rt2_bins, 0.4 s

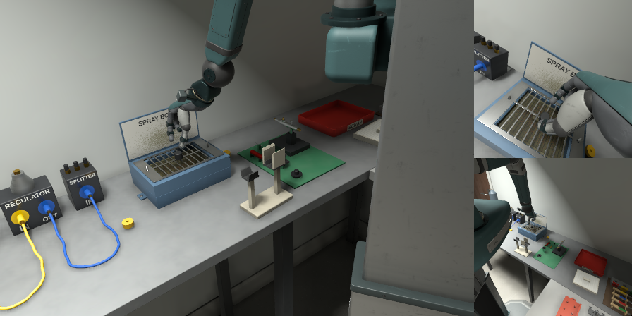R 145 621 132, -25 16 -96, 53 85 1, 23, tips 15 20 125, 16 74 125, 6 43 74. Camera -653 119 590, 80 33 -49, 35 -93 -7

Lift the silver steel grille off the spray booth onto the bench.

0 142 126 126 127 127 125 192 128 128 128 128 128 128 128 128 128
